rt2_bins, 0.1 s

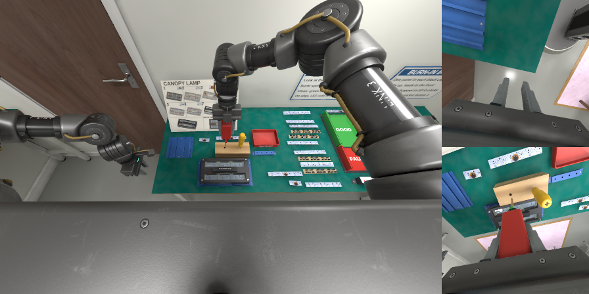R 488 -25 248, -30 0 -95, 0 -100 0, 42. L 352 350 141, 0 0 -100, -100 -1 0, 27. Base. Camera 116 1 782, 48 0 -88, 0 -100 0

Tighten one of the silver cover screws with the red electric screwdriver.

0 116 118 127 128 129 124 181 128 128 128 128 128 128 192 128 128 128
